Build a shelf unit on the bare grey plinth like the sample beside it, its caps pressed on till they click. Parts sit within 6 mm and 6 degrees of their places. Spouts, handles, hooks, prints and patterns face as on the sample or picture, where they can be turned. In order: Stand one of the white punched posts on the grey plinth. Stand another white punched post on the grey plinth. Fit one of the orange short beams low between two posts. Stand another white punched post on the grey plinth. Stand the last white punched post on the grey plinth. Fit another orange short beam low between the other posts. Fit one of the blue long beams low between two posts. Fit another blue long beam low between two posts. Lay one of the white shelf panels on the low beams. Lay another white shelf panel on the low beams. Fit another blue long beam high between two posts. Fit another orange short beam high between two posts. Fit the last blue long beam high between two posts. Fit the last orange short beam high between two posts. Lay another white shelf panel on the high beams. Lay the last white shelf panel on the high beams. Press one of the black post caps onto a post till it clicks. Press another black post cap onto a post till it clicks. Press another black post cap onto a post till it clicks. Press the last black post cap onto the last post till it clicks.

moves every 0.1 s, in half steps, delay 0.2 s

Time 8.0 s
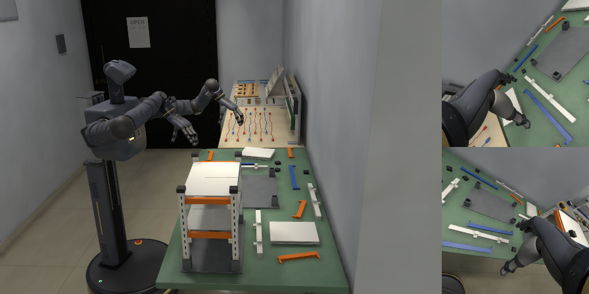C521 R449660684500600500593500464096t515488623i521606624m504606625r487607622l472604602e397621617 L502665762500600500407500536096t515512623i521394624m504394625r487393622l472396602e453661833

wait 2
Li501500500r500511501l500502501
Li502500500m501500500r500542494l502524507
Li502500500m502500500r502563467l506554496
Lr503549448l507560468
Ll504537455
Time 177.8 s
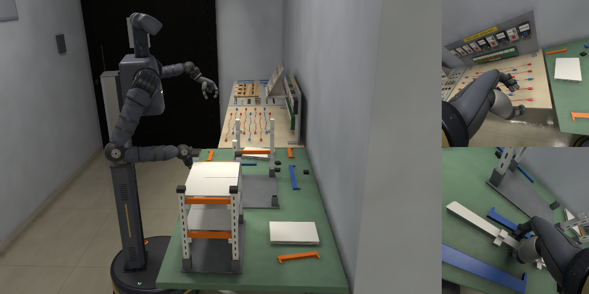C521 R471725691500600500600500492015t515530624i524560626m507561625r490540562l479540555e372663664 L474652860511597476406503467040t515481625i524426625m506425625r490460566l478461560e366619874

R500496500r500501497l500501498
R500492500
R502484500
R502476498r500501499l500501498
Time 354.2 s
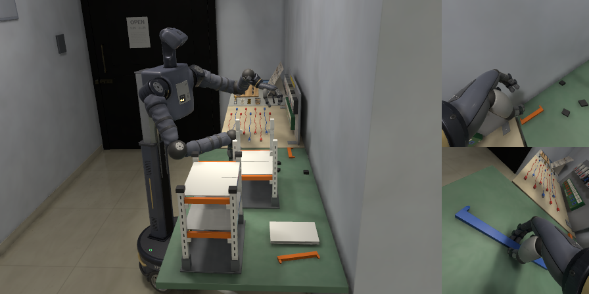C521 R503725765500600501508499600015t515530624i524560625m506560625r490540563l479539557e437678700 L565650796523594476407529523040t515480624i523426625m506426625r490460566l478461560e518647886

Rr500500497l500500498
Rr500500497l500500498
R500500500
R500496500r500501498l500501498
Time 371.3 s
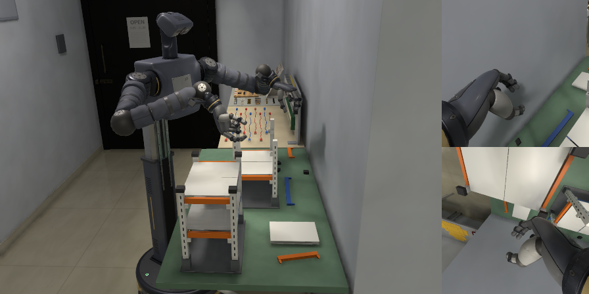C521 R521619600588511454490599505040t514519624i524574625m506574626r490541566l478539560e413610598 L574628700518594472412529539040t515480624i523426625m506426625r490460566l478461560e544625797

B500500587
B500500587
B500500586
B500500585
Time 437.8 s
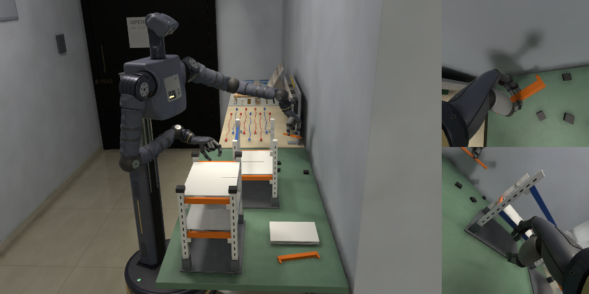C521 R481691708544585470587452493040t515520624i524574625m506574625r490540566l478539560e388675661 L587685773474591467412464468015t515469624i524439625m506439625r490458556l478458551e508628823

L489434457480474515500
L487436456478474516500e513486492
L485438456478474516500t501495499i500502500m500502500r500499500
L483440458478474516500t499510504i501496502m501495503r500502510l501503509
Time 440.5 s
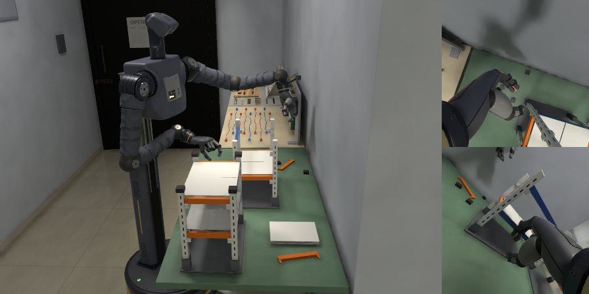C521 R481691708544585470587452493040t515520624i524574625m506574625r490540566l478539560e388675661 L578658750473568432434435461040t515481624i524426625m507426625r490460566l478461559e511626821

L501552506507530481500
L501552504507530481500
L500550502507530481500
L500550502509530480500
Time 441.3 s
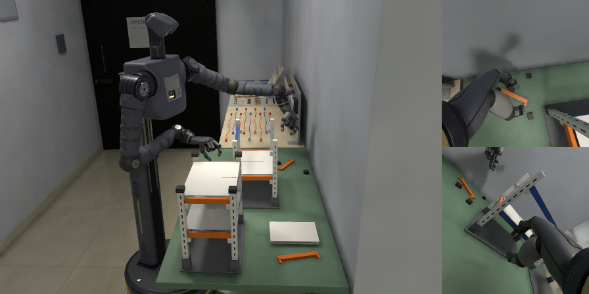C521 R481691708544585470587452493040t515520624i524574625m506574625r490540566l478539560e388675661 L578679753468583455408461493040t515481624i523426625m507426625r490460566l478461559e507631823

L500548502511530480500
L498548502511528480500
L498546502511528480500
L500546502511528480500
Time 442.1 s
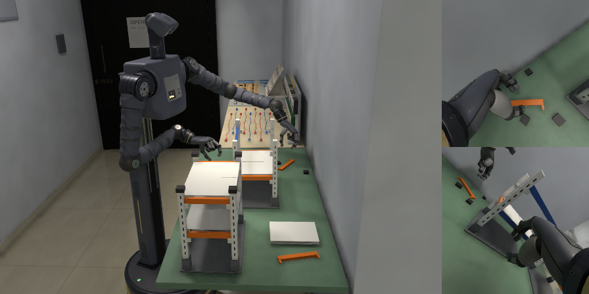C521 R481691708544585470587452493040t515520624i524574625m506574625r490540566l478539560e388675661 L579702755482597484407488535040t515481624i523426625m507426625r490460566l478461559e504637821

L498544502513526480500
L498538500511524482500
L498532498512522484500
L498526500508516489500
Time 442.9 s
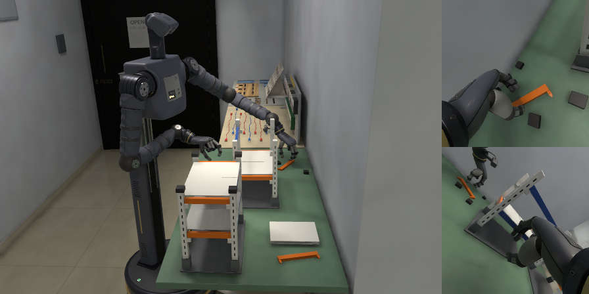C521 R481691708544585470587452493040t515520624i524574625m506574625r490540566l478539560e388675661 L579717756500600500419500559040t515481624i524426625m507426625r490460566l478461559e502642818

hold
hold
hold
L500508500
L502520502e503502493
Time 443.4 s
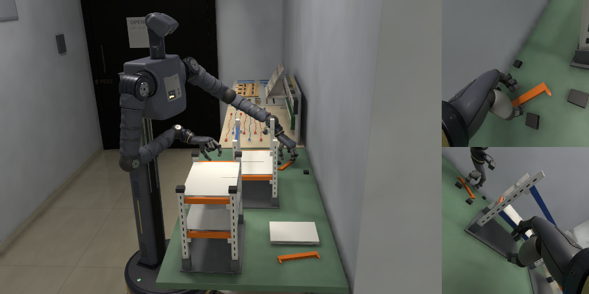C521 R481691708544585470587452493040t515520624i524574625m506574625r490540566l478539560e388675661 L579718756500600500419500559040t515481624i524426625m507426625r490460566l478461559e502642818

L502528500e504506487
L502528500e500510488
L498524500e498510490
L498514500e499504494
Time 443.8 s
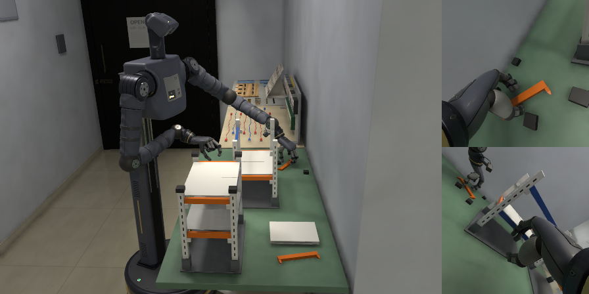C521 R481691708544585470587452493040t515520624i524574625m506574625r490540566l478539560e388675661 L579724756500600500419500559040t515481624i524426625m507426625r490460566l478461559e502644816

hold
L500502500
hold
hold
Lt500491500i500508500m500508500
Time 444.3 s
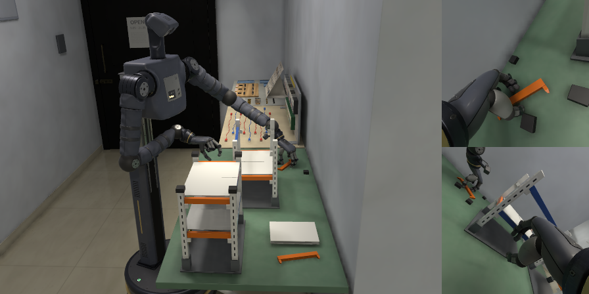C521 R481691708544585470587452493040t515520624i524574625m506574625r490540566l478539560e388675661 L579725756500600500419500559040t515481624i523426625m507426625r490460566l478461559e502644815

Lt500488500i500512500m500512500
Lt500488500i500513500m500512500
Lt501498500i500502500m500501500
Lt501493499i500504499m499503499r500500499l500500499
Lt502487496i499506497m499506497r500500497l501500497
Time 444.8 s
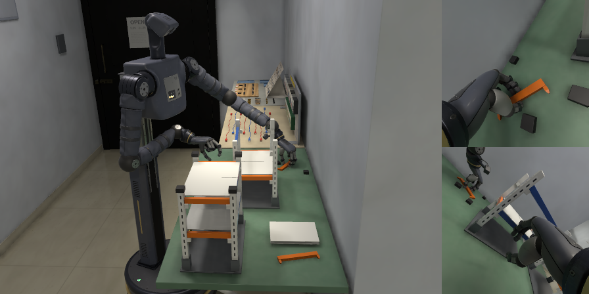C521 R481691708544585470587452493040t515520624i524574625m506574625r490540566l478539560e388675661 L579725756500600500419500559019t515471624i524437626m507437625r490460566l478461559e502644815

Lt502484495i499508497m499508497
Lr500500497l501499497
Lt501485495i499508498m500507497r500500497l501499497
hold
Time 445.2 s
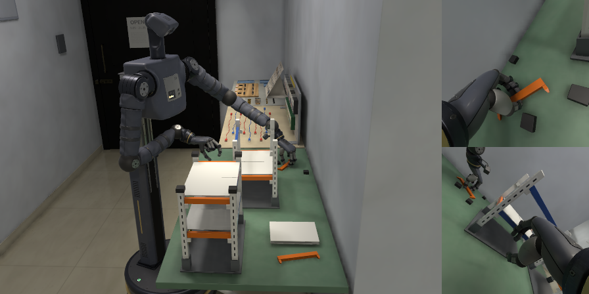C521 R481691708544585470587452493040t515520624i524574625m506574625r490540566l478539560e388675661 L579725756500600500419500559015t515468624i524438625m506438625r490460563l479461556e502644815

Lr500500497l500500498
Ll500500498
Lm500507498r500499497
L500500500
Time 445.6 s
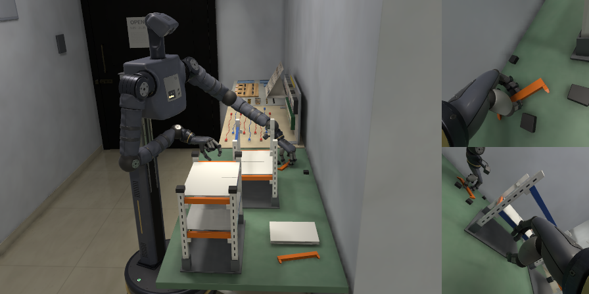C521 R481691708544585470587452493040t515520624i524574625m506574625r490540566l478539560e388675661 L579725756500600500419500559015t515468624i524438625m506438624r490460560l479460554e502644815

L500496500r500499498l500499499
L500490500
L502482500
L500478500495502497500r499499499l500499499
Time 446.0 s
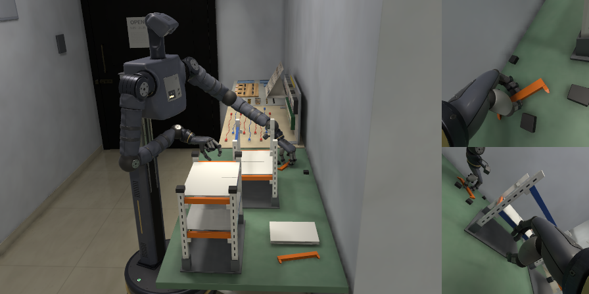C521 R481691708544585470587452493040t515520624i524574625m506574625r490540566l478539560e388675661 L579725756500600500419500559015t515468624i524438625m507438625r490459557l479460552e502644815

L496478501487508494500
L490474502478512491500
L486460498474514488500
L479446497471516486500
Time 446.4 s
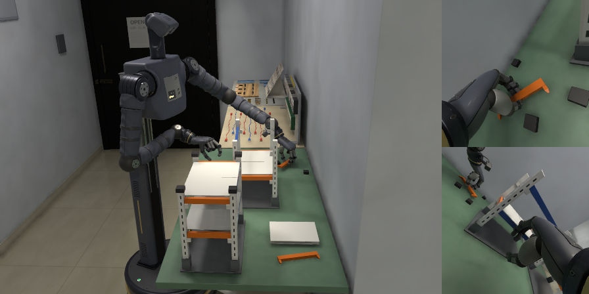C521 R481691708544585470587452493040t515520624i524574625m506574625r490540566l478539560e388675661 L579721756503600494422506562015t515468624i524438625m507438625r490458556l478459551e501641820

L475434494470518487500
L470424491470516487500
L468414487469516485500
L466408487469518485500
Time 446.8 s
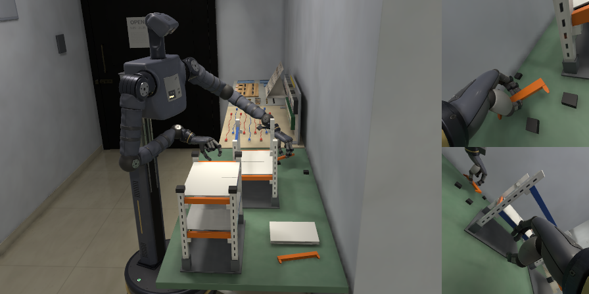C521 R481691708544585470587452493040t515520624i524574625m506574625r490540566l478539560e388675661 L574708754510595472431527567015t515468624i524438625m507438625r490458556l478458551e495637830

L464406488470518487500
L463410486470518487500
L465416483469518485500
L465420481469518485500
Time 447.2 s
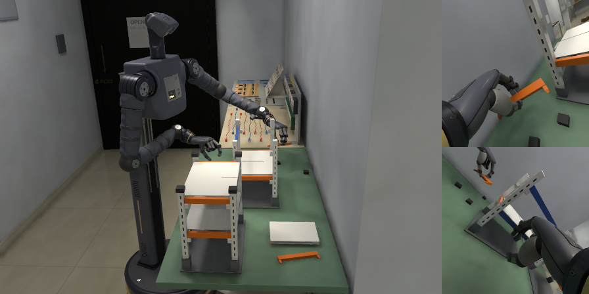C521 R481691708544585470587452493040t515520624i524574625m506574625r490540566l478539560e388675661 L567688751516585450444549566015t515468624i524438625m507438625r490458556l478458551e484640836

L463424482470518487500e464532492
L462428480470518487500e470532487
L464432479470518487500m499508497r500499500e474536480
L464436477469518485500e477536473
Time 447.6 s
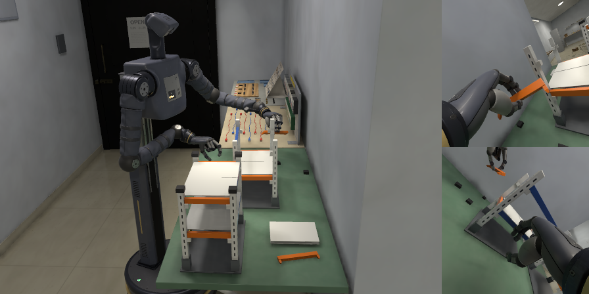C521 R481691708544585470587452493040t515520624i524574625m506574625r490540566l478539560e388675661 L559670746516570430458569559015t515468624i524438625m507438625r490458556l478458551e476647834

L462440476469518485500
L463442473470516487500
L463444471470516487500
L463450470470518487500e489546445
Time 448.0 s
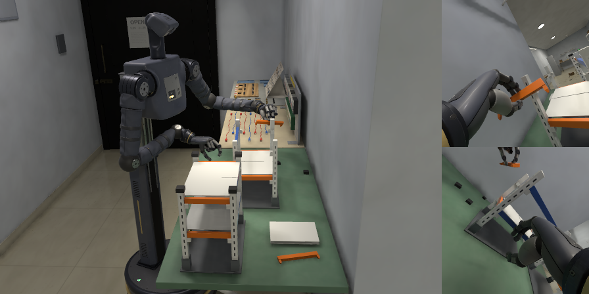C521 R481691708544585470587452493040t515520624i524574625m506574625r490540566l478539560e388675661 L551655741513550415474585546015t515468624i524438625m506438625r490457556l478458551e471655828

L462454468470518487500e492546438
L464462465470518487500
L466470465470516487500
L468476465470516489500e494538424
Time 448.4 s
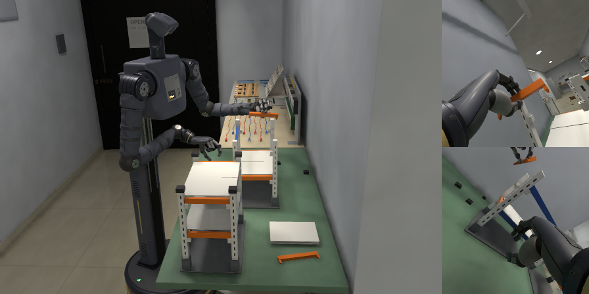C521 R481691708544585470587452493040t515520624i524574625m506574625r490540566l478539560e388675661 L542643733505526404490596525015t515468624i524438625m506438625r490457556l478458551e469664816

L468480463470516491500e495536418
L472488466474512492500
L479498471483508495500
L487504482489506498500
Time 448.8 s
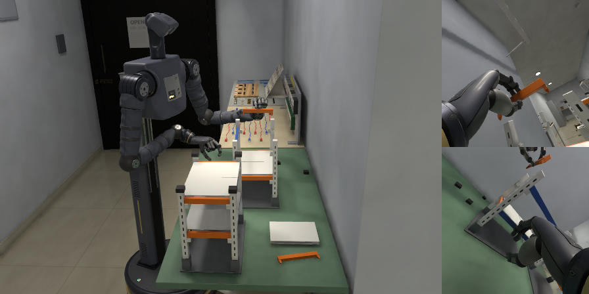C521 R481691708544585470587452493040t515520624i524574625m506574625r490540566l478539560e388675661 L535638725495505400499600505015t515468624i524438625m506438625r490457556l478458551e468671801

L492508491
L498508498
L500506500
hold
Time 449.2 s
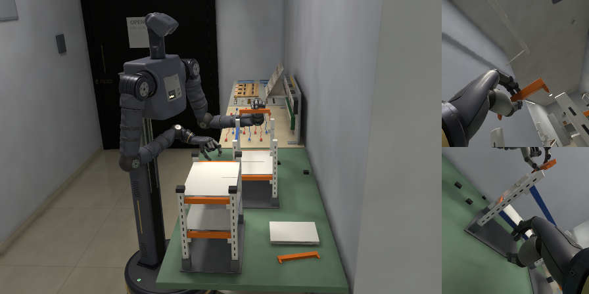C521 R481691708544585470587452493040t515520624i524574625m506574625r490540566l478539560e388675661 L533639723493500400500600500015t515468624i524438625m506438625r490457556l478458551e467672797

hold
hold
L500502500500498500500
L500508502
L500516502500498498500
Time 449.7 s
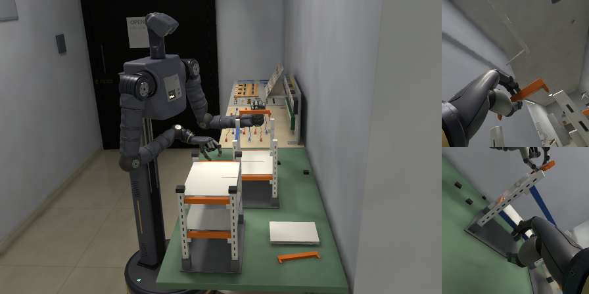C521 R481691708544585470587452493040t515520624i524574625m506574625r490540566l478539560e388675661 L533639723493500400500600500015t515468624i524438625m506438625r490457556l478458551e467672797

L500522500500498498500
L500526500500498500500
L500528500
L500530500
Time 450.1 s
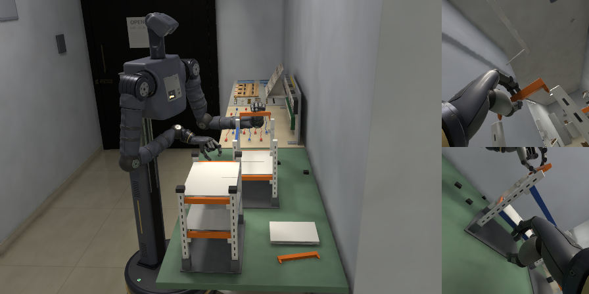C521 R481691708544585470587452493040t515520624i524574625m506574625r490540566l478539560e388675661 L533644723495500400501600500015t515468624i524438625m506438625r490457556l478458551e466673796

L500530500
L500528500
L500528500e502500500
L500528500e504500501
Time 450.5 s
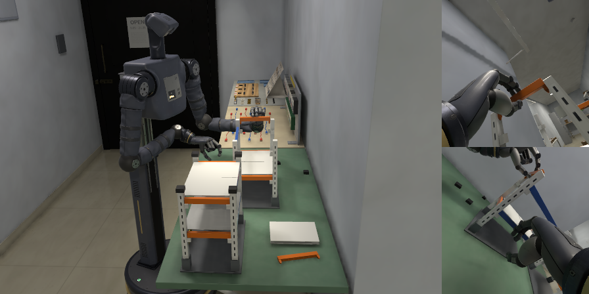C521 R481691708544585470587452493040t515520624i524574625m506574625r490540566l478539560e388675661 L533650723495500400501600500015t515468624i524438625m506438625r490457556l478458551e465673795

L500526500e502500498
L500520500e501500496
L500512500m500508496
hold
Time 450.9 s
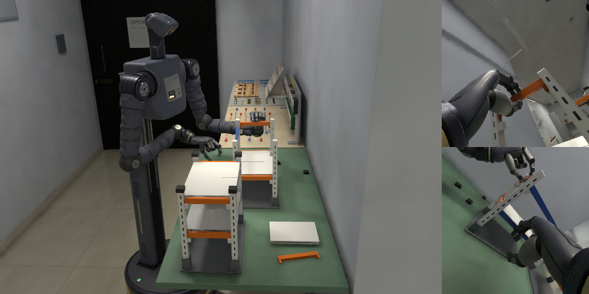C521 R481691708544585470587452493040t515520624i524574625m506574625r490540566l478539560e388675661 L533656723495500400501600500015t515468624i524438625m506438625r490457556l478458551e466673794

hold
L500500500
hold
hold
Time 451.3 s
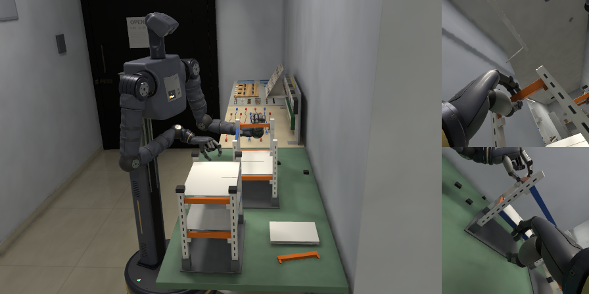C521 R481691708544585470587452493040t515520624i524574625m506574625r490540566l478539560e388675661 L533657723495500400501600500015t515469624i524439625m506439625r490457556l478458551e466673794

L500502500502502500500
L500506500
L500510500502502500500
L500512500502502502500
L500510500
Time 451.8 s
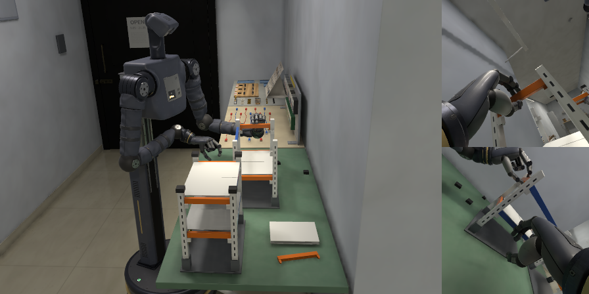C521 R481691708544585470587452493040t515520624i524574625m506574625r490540566l478539560e388675661 L533658723493501400501600501015t515469624i524439625m506439625r490457556l478458551e467673794

L500508500
hold
hold
L500500500
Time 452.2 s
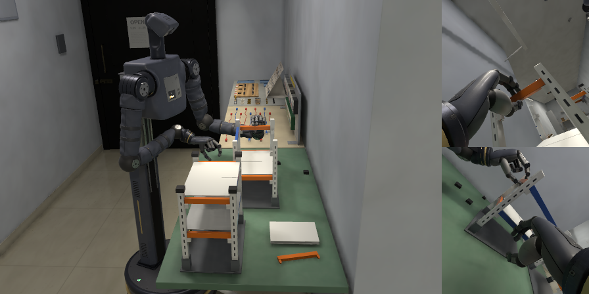C521 R481691708544585470587452493040t515520624i524574625m506574625r490540566l478539560e388675661 L533660723493502400500600502015t515469624i524439625m506439625r490457556l478458551e467673794

hold
Lt501489497i499505499m500506498
Lt500496499i500502499m500502499
Lt500501500i500499500m500499500
Lt500502500i500498500m500498500
Lt500503500i500497500m500497500
Lt500504500i500496500m500496500
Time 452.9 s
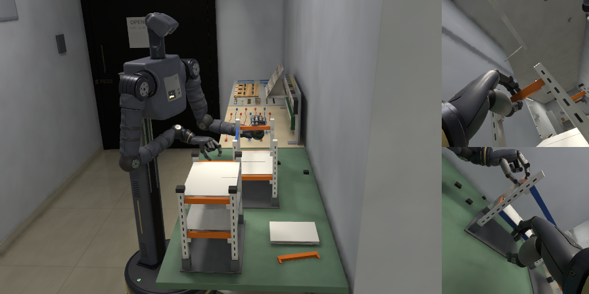C521 R481691708544585470587452493040t515520624i524574625m506574625r490540566l478539560e388675661 L533660723493502400500600502018t515470624i524437625m507437625r490457556l478458551e467673794

Lt500509500i500490500m500490500r500501502l500501504
Lr500502506l500501503
Lr500501504l501502506
Ll501500503
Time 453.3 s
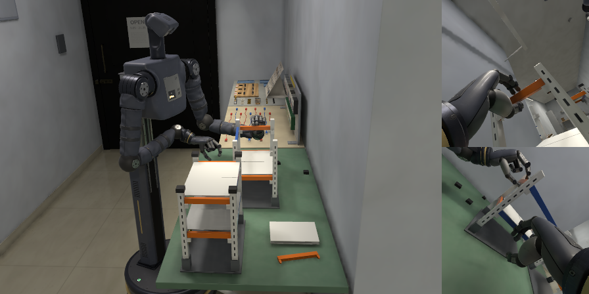C521 R481691708544585470587452493040t515520624i524574625m506574625r490540566l478539560e388675661 L533660723493502400500600502033t515477624i524430625m507429625r490458558l478459553e467673794

Lr500500502l500500503
Ll500500502
Lr500500502
Lr500500502
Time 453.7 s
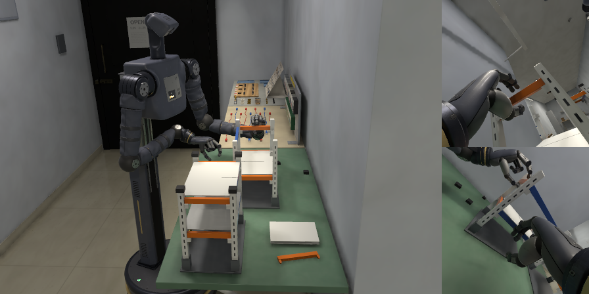C521 R481691708544585470587452493040t515520624i524574625m506574625r490540566l478539560e388675661 L533660723493502400500600502039t515480624i524426625m507426625r490459563l478460558e467673794

Lr500500502l501500501
hold
R498500500503500504500 L500500502r500501501
R494504501505498507500 L501498508r500501501l500501501
R486510500508498511500 L501498520
R476518502508498515500 L502496528502500500500r500500501
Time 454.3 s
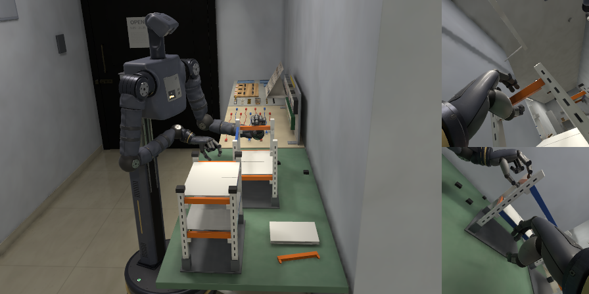C521 R481691708542586472589454493040t515520624i524574625m506574625r490540566l478539560e387675661 L533660724493502400500600502039t515480624i524426625m507426625r490460565l479461559e467673794

R464526504511496517500 L508490535508498501500
R458532505513496518500 L516484536517498503500
R452536504514496522500 L525474530525496506500e513478557
R448540504514496526500 L536464523530496509500e524472563
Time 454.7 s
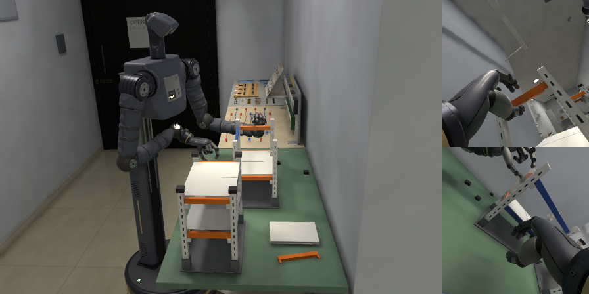C521 R474696709533592479593464492040t515520624i524574625m506574625r490540566l478539560e383673659 L535659730494506400500600506039t515480624i524426625m507426625r490460566l478461560e467671800

R448542504517496528500 L543456517534496509500
R448544504517496528500 L549452514536496508500
R454546503516498526500e484488478 L551450512536494508500
R460546502514498524500 L549452512536494508500
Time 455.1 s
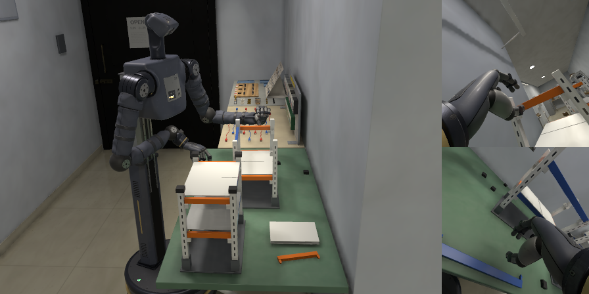C521 R461706711513599492599486492040t515520624i524574625m506574625r490540566l478539560e377671656 L544650735495532405492594533039t515480624i524426625m507426625r490460566l478461560e475664814

R474544502509498517500 L547454513538496508500
R486542502506498509500 L546454511536496508500
R496530503 L546454511534496509500
R500518500 L546456509533496507500
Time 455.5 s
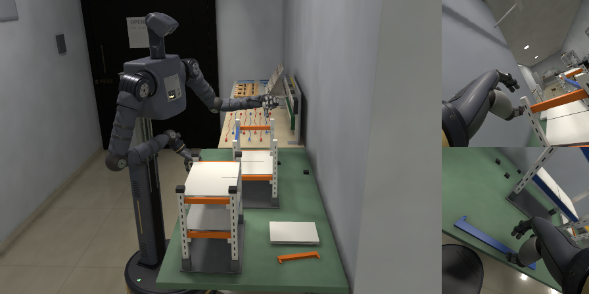C521 R455715711501600499600499492040t515520624i524574625m506574625r490540566l478539560e375670653 L553642738495554416486583554039t515480624i524426625m507426625r490460566l478461560e487650824

L544458509532498507500
R500502500 L540462508529498505500
L533468507527496504500
L525476506525496504500
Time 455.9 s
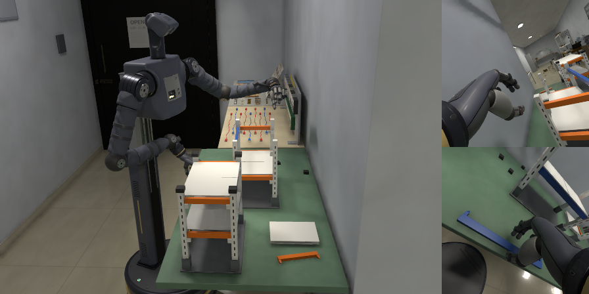C521 R455718711500600500600500493040t515520624i524574625m506574625r490540566l478539560e375670653 L563634740493572431481567572039t515480624i524426625m507426625r490460566l478461560e500635827

L515484504521498503500e524462500
L504492501512500502500
L500498500506500501500
hold
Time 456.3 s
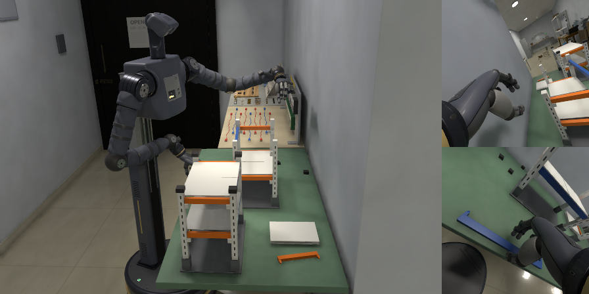C521 R455718712500600500600500493040t515520624i524574625m506574625r490540566l478539560e375670653 L568629742492583445478552582039t515480624i524426625m507426625r490460566l478461560e505627827

hold
R500508500
R500518500500502500500
R500526500
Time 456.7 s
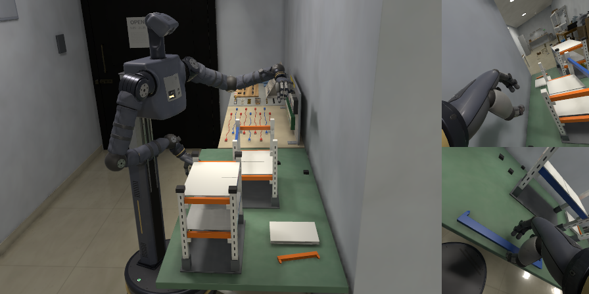C521 R455719712500600500600500493040t515520624i524574625m506574625r490540566l478539560e375670653 L568629742492584446478551583039t515480624i524426625m507426625r490460566l478461560e506627827

R500530500
R500522500
R500512498
R500506498
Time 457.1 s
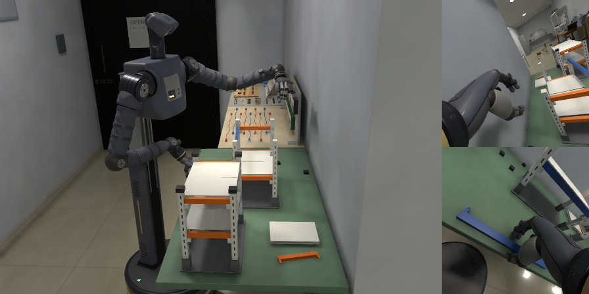C521 R455724712500600500600500492040t515520624i524574625m506574625r490540566l478539560e375670654 L568629742492584446478552583039t515480624i524426625m507426625r490460566l478461560e506627827

hold
hold
Rt500504500i500497500m500496500
Rt500511500i500489500m500488500
Rt500511500i500489500m500488500
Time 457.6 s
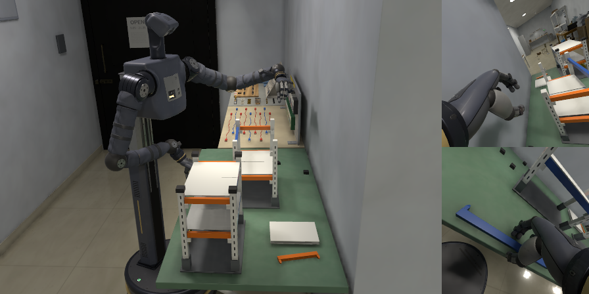C521 R455725711500600500600500492039t515520624i524574625m506574625r490540566l478539560e375670654 L568629742492584446478552583039t515480624i524426625m507426625r490460566l478461560e506627827

Rt500511500i499489500m500490500
Rt500503500i499496500m500497500
Rt500499500i499500500
Rt500506498i500498499m500496498r500500499l501500499
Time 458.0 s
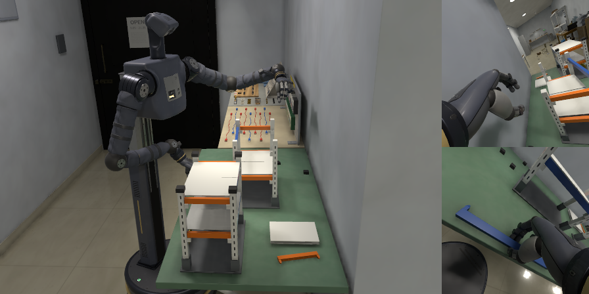C521 R455725711500600500600500492017t515530625i524562626m506562626r490540566l478539560e375670654 L568629742492584446478552583039t515480624i524426625m507426625r490460566l478461560e506627827

Rt501513496i499495498m499494497r500500497l501500497
Rt501517495i499493498m499492497
Rr500500497l501500497
Ri499492498m500491497r500500497l501500497
Rr500500497
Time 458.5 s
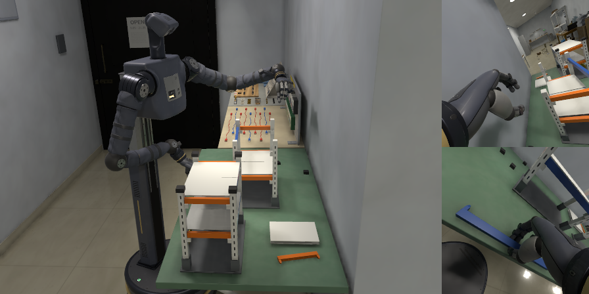C521 R455725711500600500600500492016t515531624i523562625m506561625r490540563l479539557e375670654 L568629742492584446478552583039t515480624i524426625m507426625r490460566l478461560e506627827

Rr500500497l500500498
hold
R500498500t501516495r500501497l500501498
R500494500
